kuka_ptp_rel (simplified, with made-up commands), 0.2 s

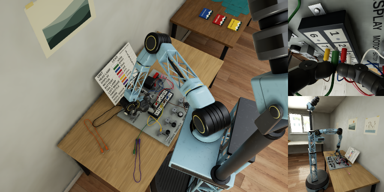R joints 42 81 31 110 89 -76 -86, 433 -260 98, -45 -56 -70, 83 -55 -10, 4, tips 0 -17 159, 30 92 177, 0 11 161, -30 92 177. Torso joints 826. Base. Camera 168 583 1657, 19 -49 -85, -93 -38 0

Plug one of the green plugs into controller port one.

PTP_REL {A1 -2.00, A2 1.42, A3 -1.16, A4 -1.32, A5 -0.31, A6 -1.53, A7 1.74}
GRIP(0.0)
